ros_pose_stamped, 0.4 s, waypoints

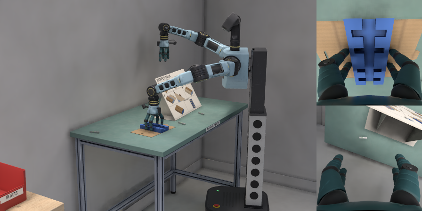R 554 -232 1200, 0 0 -100, 0 100 0, 112, tips 19 -66 131, 19 66 131, -19 66 131, -19 -66 131. L 517 389 882, 0 0 -100, -47 -88 0, 88, tips 19 52 131, 19 -52 132, -19 -52 131, -19 52 131. Base. Camera 40 2936 1684, 17 -95 -25, -98 -17 -1
right_pose: {position: {x: 0.5543, y: -0.2318, z: 1.1995}, orientation: {x: 0.000, y: -1.000, z: 0.000, w: 0.001}}
right_gripper: {position: 0.1117}
right_thumb: {thumb_x: 0.0186, thumb_y: -0.0659, thumb_z: 0.1311}
right_index: {index_x: 0.0186, index_y: 0.0657, index_z: 0.1312}
right_middle: {middle_x: -0.0186, middle_y: 0.0657, middle_z: 0.1312}
right_ring: {ring_x: -0.0186, ring_y: -0.0657, ring_z: 0.1312}
left_pose: {position: {x: 0.5165, y: 0.3886, z: 0.8816}, orientation: {x: 0.970, y: -0.245, z: -0.001, w: 0.002}}
left_gripper: {position: 0.0879}
left_thumb: {thumb_x: 0.0186, thumb_y: 0.0523, thumb_z: 0.1312}
left_index: {index_x: 0.0186, index_y: -0.0518, index_z: 0.1315}
left_middle: {middle_x: -0.0186, middle_y: -0.0515, middle_z: 0.1315}
left_ring: {ring_x: -0.0186, ring_y: 0.0520, ring_z: 0.1312}
base: {forward: 0.0000, left: 0.0000, turn_left: 0.000}

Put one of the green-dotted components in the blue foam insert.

right_pose: {position: {x: 0.5545, y: -0.2318, z: 1.1995}, orientation: {x: 0.000, y: -1.000, z: 0.000, w: 0.001}}
right_thumb: {thumb_x: 0.0186, thumb_y: -0.0658, thumb_z: 0.1312}
left_pose: {position: {x: 0.5162, y: 0.3893, z: 0.9190}, orientation: {x: 0.971, y: -0.239, z: 0.000, w: 0.002}}
left_gripper: {position: 0.0894}
left_thumb: {thumb_x: 0.0186, thumb_y: 0.0528, thumb_z: 0.1312}
left_index: {index_x: 0.0186, index_y: -0.0534, index_z: 0.1314}
left_middle: {middle_x: -0.0186, middle_y: -0.0527, middle_z: 0.1314}
left_ring: {ring_x: -0.0186, ring_y: 0.0533, ring_z: 0.1311}
base: {forward: 0.0001, left: 0.0001, turn_left: 0.000}
